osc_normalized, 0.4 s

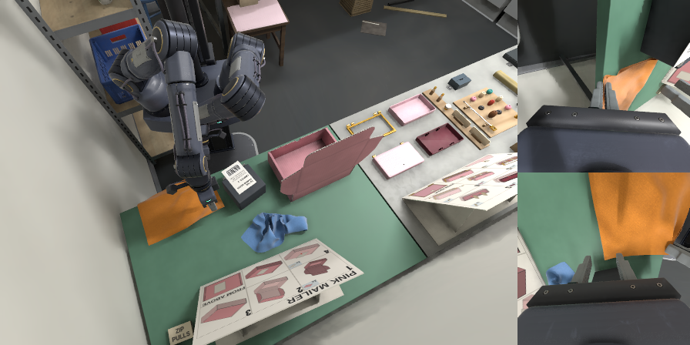R 507 -11 905, 11 3 -99, -97 -23 -11, 46. L 356 -36 838, 61 -12 -78, 79 21 58, 4. Base. Camera 857 116 1754, -45 6 -89, 19 98 -3

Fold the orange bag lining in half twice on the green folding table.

[0.000, 0.000, 0.000, 0.000, 0.000, 0.000, 0.17, -0.024, -0.009, -0.020, 0.000, 0.000, 0.000, 0.87, 0.000, 0.000, 0.000]
